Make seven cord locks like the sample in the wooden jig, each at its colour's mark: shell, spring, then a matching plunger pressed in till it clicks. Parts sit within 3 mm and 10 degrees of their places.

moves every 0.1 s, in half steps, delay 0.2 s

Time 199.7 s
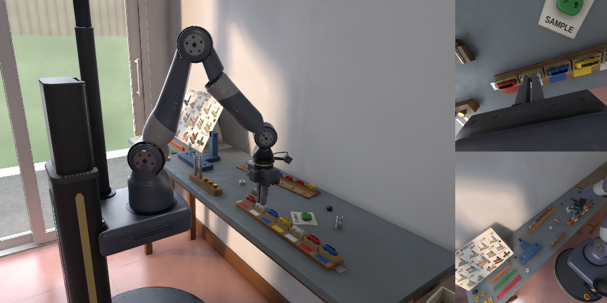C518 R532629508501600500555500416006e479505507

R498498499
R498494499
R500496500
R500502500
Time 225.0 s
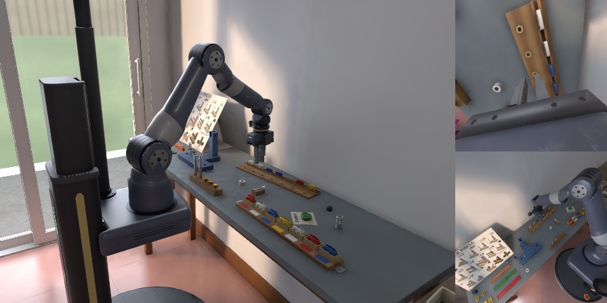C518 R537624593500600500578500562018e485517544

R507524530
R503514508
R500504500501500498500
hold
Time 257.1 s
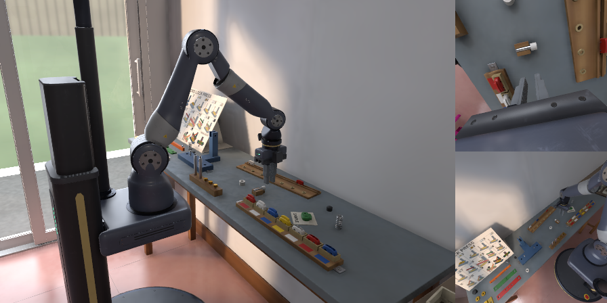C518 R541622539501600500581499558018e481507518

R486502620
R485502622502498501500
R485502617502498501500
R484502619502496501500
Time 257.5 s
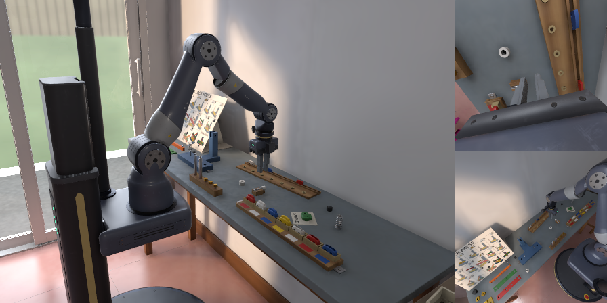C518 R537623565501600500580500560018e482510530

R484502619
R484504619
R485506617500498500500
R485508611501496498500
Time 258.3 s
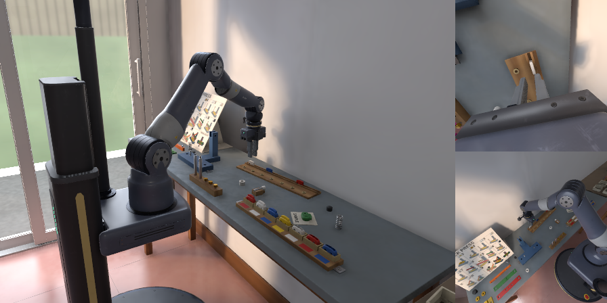C518 R531626615501600500577500563018e484525557

hold
R499498497500498500500
hold
hold
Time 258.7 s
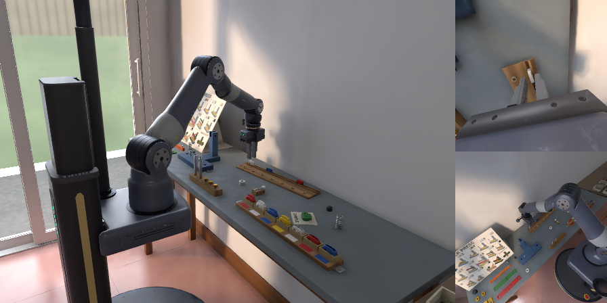C518 R531628617501600500577499563018e485528560

hold
hold
R500498496
hold
R500498496
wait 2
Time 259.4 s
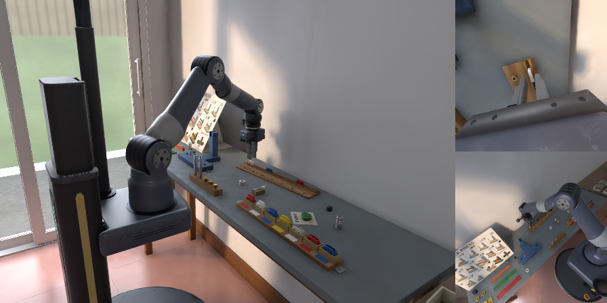C518 R531628617500600500577500564018e485528560

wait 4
R499504497
R499512497
R499516497
R499516497
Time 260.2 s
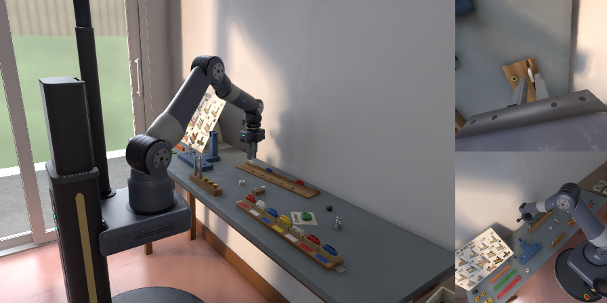C518 R531629616500600500577500564018e485528560

R499512497
R499508497
hold
hold
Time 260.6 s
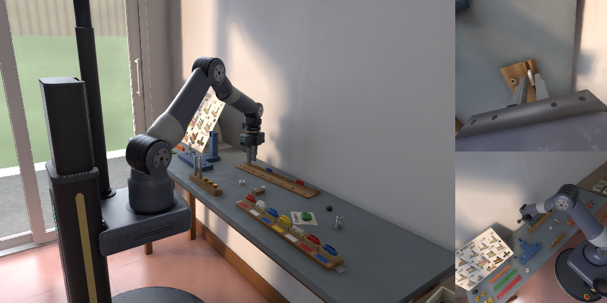C518 R531633616500600500577500564018e485529561

R499498497500500500482
hold
hold
hold
hold
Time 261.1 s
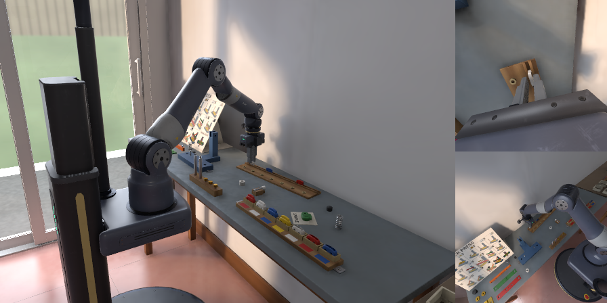C518 R531633616500600500577500564008e486529561

hold
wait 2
R500482500
R502464492
R508460453502502501500
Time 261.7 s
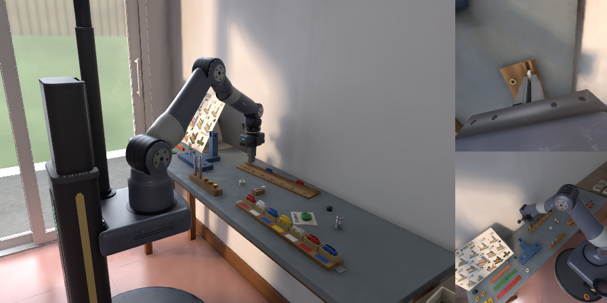C518 R531633616500600500577500564005e486530561

R514468409502504501500
R520478383500504500500
R520486378
R521490376498502499500
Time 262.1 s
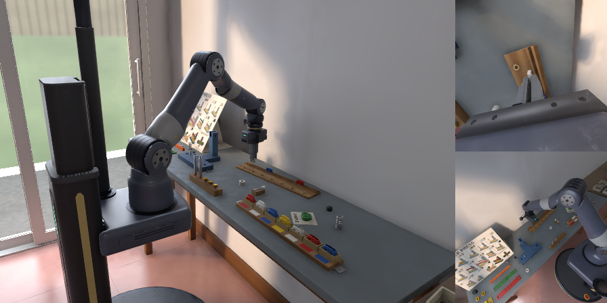C518 R533626606500600501578499563005e484522553

R521490376500504500500
R521490376
R521492376498502499500
R522492375498502499500
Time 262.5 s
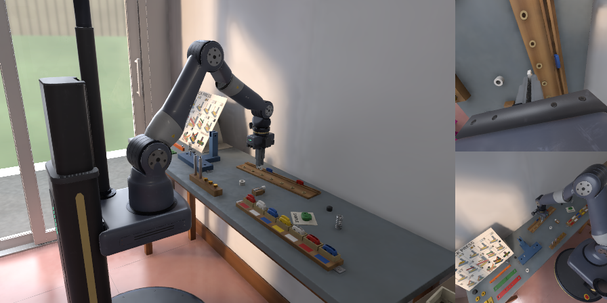C518 R537624580500600501579499561005e484514539

R519492376
R521494376500502500500
R521494376498504499500
R521494376
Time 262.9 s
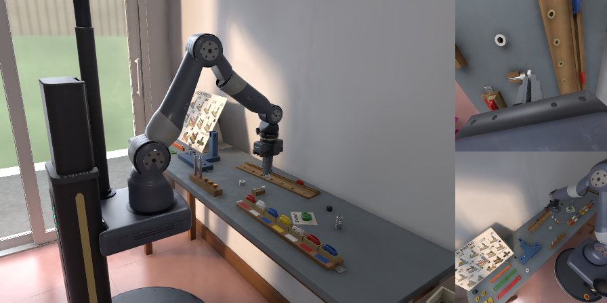C518 R542622553500600501580499560005e483509526

R521494376498502499500
R521496376500502500500
R521496376
R523496377497502501500
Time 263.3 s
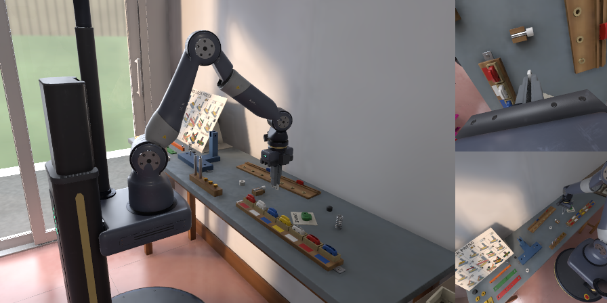C518 R546621526501600501581499558005e483507514

R523496377497504501500
R523496377498504499500
R523496377
R520496387498502499500
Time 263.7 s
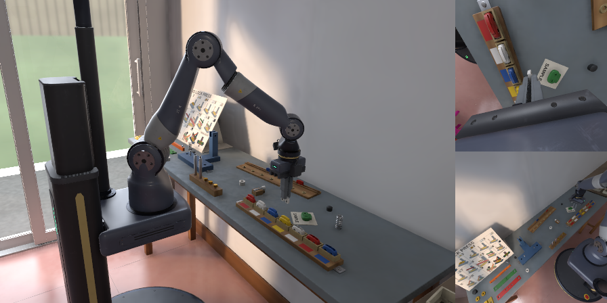C518 R551621499500600501582500557005e486509503

R516498399500504500500
R510508438
R505518476
R501516498
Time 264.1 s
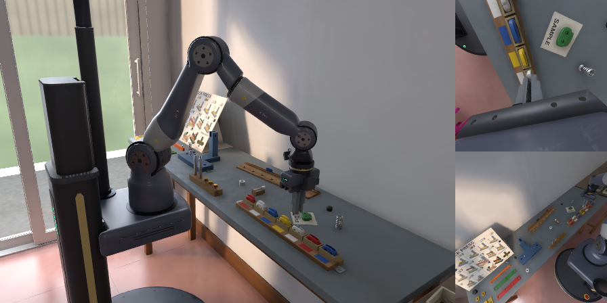C518 R555620474500600501584499555005e489512493

R499504502498500499500
hold
hold
hold
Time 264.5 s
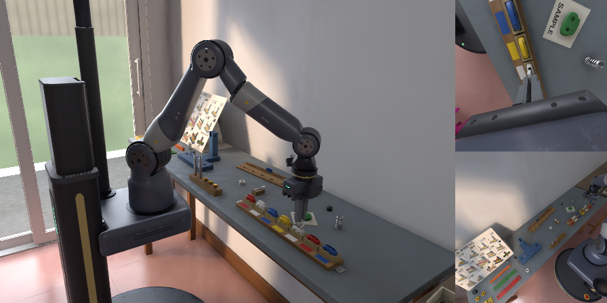C518 R556623471501600500584499555005e491513491

hold
R499500502
R498500504
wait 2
R500500500
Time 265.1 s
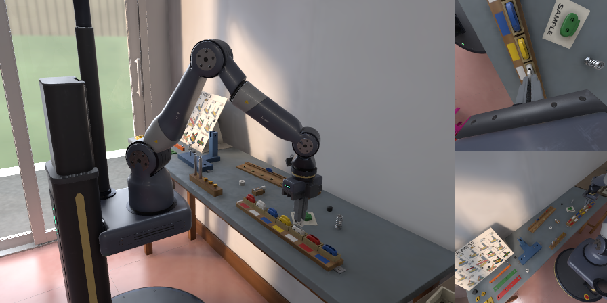C518 R555623471501600500584499555005e491513491

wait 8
R498506499
R500514500
R499518502
R499518502
R498516499
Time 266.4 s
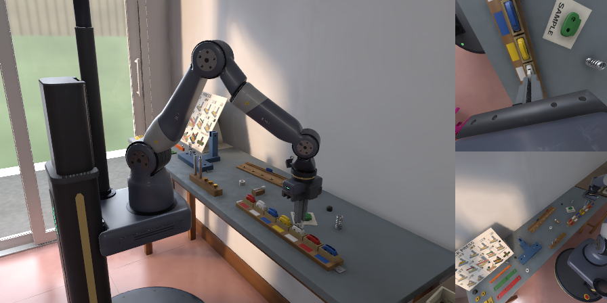C518 R556624471501600500584499555005e492514491

R498512499
R500510500
R500510500
R499508502
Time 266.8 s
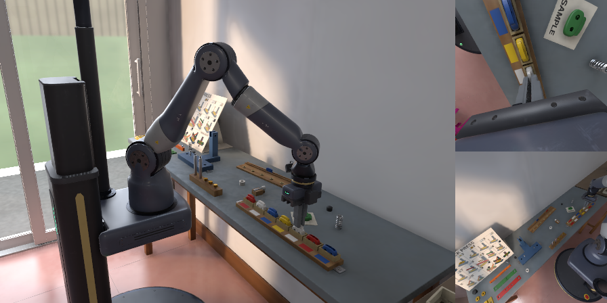C518 R556628471501600500584499555005e494515490

R499510502
hold
hold
R497504501
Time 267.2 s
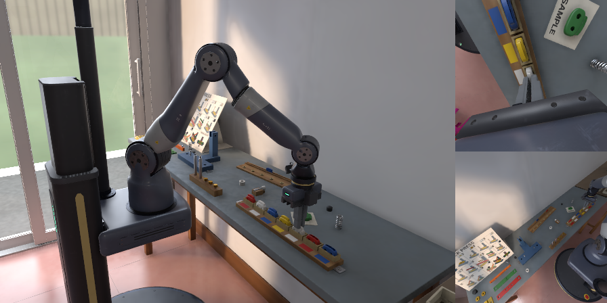C518 R556629471501600500584499555005e494516490

R497498501
R499494502
R499490502
hold
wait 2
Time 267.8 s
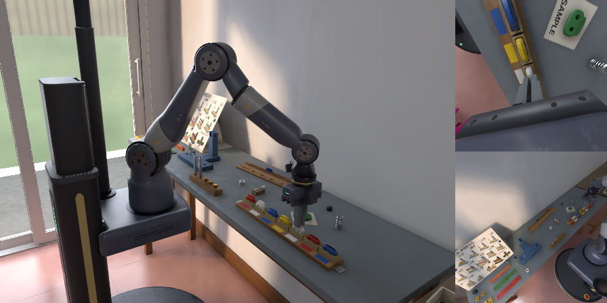C518 R556628471501600500584499555005e494515490

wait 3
R500502500
R500506500500500500513
hold
R499502502
R497500501
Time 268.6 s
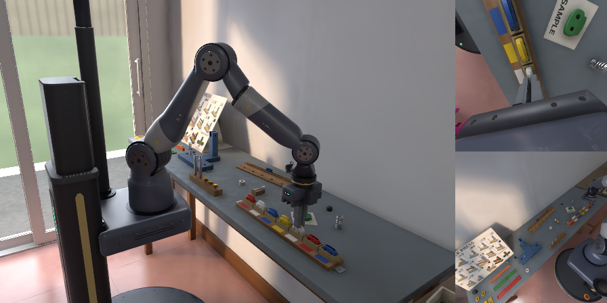C518 R556628471501600500584500555009e494515490

R497496501
R500482504
R503470517
R512472557500498500500
